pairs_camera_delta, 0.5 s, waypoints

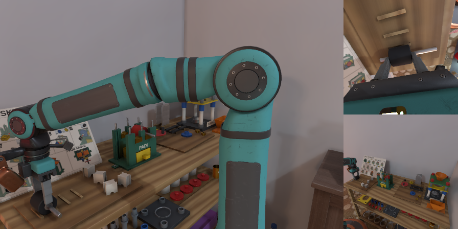R -374 233 687, -1 97 26, 78 17 -60, 56. Base. Camera 464, 0 -97 -26

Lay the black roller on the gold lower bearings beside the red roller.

position x=+24 y=-77 z=+37 rotation rx=-0.3 ry=+0.0 rz=-0.2 grip=-10 | base forward=+0 left=+0 turn_left=+0.0
